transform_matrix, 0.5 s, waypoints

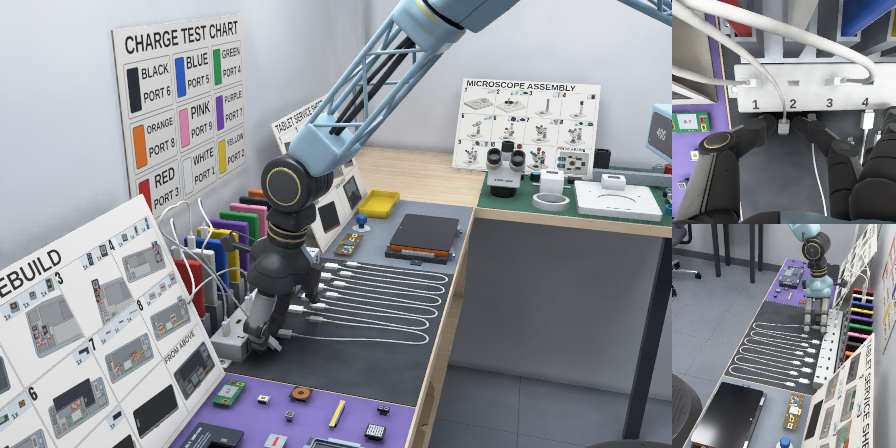R 818 145 30, 20 -9 -98, -27 -96 3, 20, tips 0 -23 176, 30 124 157, 0 21 178, -30 125 157. Base. Camera 640 1054 574, 7 -93 -36, -100 -8 1
matrix: 0.940 -0.272 0.204 0.818 -0.260 -0.962 -0.087 0.145 0.220 0.029 -0.975 0.030; gripper: 0.020; thumb: 0.000 -0.023 0.176; index: 0.030 0.124 0.157; middle: 0.000 0.021 0.178; ring: -0.030 0.125 0.157
base: 0.000 0.000 0.000

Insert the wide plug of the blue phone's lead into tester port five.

matrix: 0.940 -0.272 0.204 0.819 -0.260 -0.962 -0.087 0.145 0.220 0.029 -0.975 0.033; gripper: 0.000; thumb: 0.000 -0.013 0.173; index: 0.030 0.122 0.159; middle: 0.000 0.005 0.174; ring: -0.030 0.122 0.160
